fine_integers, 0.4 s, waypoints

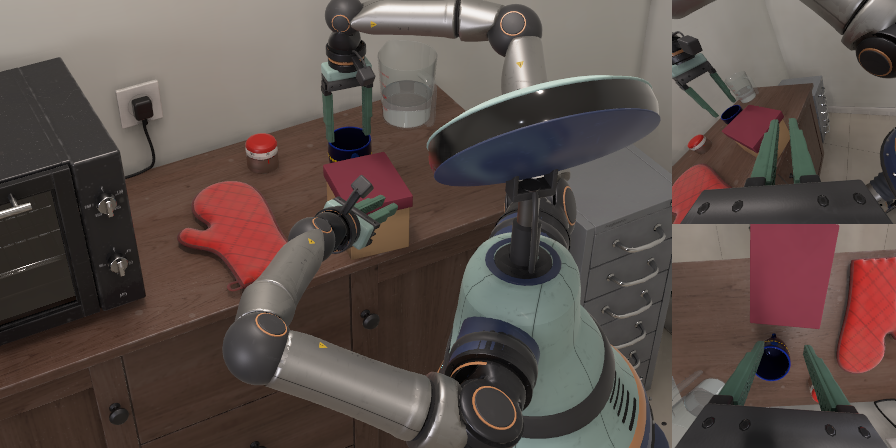R 426 -418 957, -2 3 -100, 80 60 1, 58. L 292 -190 985, -21 -91 -36, -92 31 -24, 14. Camera -105 1175 2086, 26 -74 -62, -95 -31 -3
42569,-41791,95704,-13986,-27801,-361,5768,29225,-19039,98457,10750,-17895,10344,1393

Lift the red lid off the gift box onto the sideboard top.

42577,-41757,95665,-13829,-27913,-409,5768,29837,-22521,96457,11902,-14648,11453,893
